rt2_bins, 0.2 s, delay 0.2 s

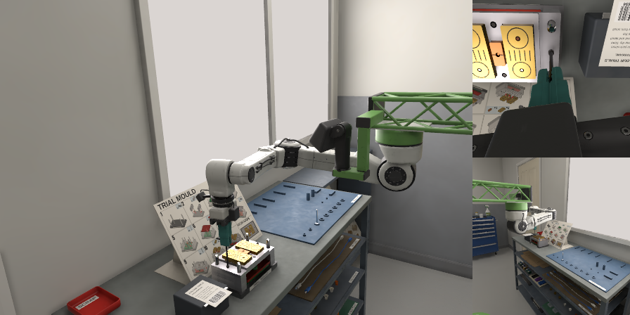R 718 439 173, 0 0 -100, -19 98 0, 4. Base. Camera 59 1229 717, 58 -77 -26, -81 -59 -6

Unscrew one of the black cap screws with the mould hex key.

0 128 128 128 128 128 218 255 128 128 128
